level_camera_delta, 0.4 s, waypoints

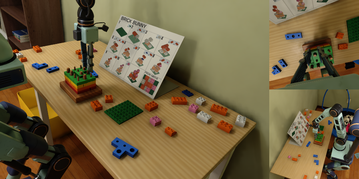R -178 430 856, -1 100 0, 64 0 -77, 28. Base. Camera 539, 4 53 85, 100 -7 0

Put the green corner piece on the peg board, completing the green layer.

R500500500500500500510 B500500500
